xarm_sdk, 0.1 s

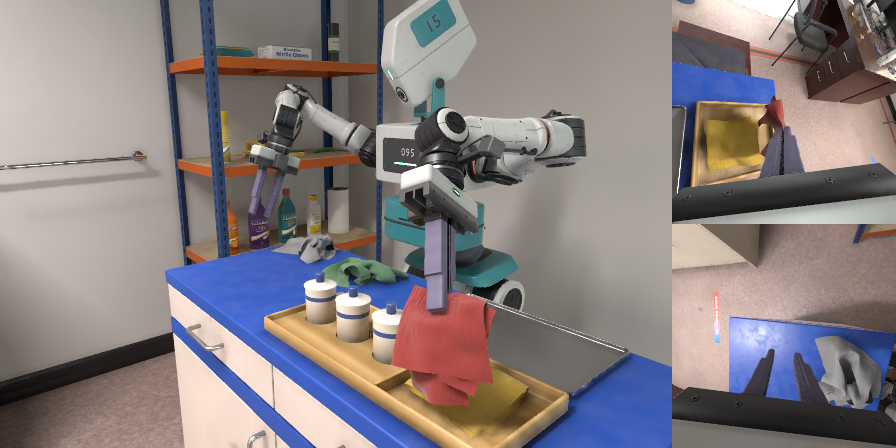R 491 -209 126, 34 -2 -94, -94 6 -34, 35. L 666 561 161, 47 43 -77, 85 2 53, 3. Base. Camera 1114 934 404, -59 -77 -24, -79 61 -1
right.set_servo_cartesian([490.7, -209.4, 125.7, -159.8, -0.1, -93.7])
right.set_gripper_position(233)
left.set_servo_cartesian([666.5, 561.1, 160.5, 145.2, -21.0, 105.2])
left.set_gripper_position(17)
base.move(0.0, 0.0, 0.0)

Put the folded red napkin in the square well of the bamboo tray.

right.set_servo_cartesian([490.6, -209.3, 126.0, -159.8, -0.1, -93.7])
left.set_servo_cartesian([674.2, 560.0, 154.3, 143.3, -20.4, 105.8])
left.set_gripper_position(0)
base.move(0.1, 0.0, 0.0)
